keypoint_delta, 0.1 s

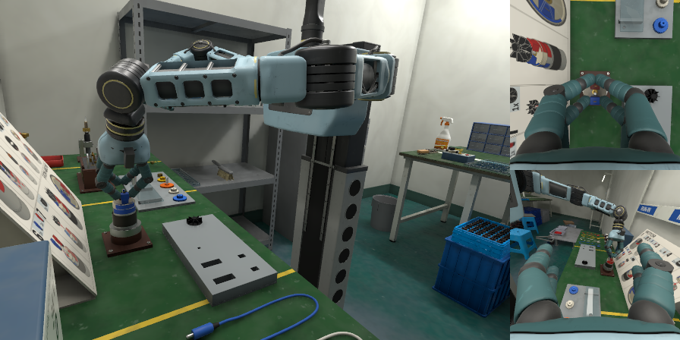R -308 35 879, 53 7 -84, -82 -20 -53, 112, tips 19 -66 131, 19 66 131, -19 66 131, -19 -66 131. L -253 200 551, -25 89 39, 84 0 54, 0, tips 18 7 130, 19 -7 130, -19 -14 131, -19 14 131. Base. Camera 323, 2 26 96, 100 -6 0

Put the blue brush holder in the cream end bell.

R500500500500500500500500500 L500502501t500498499i500503499m500504499r500496499 B500500500
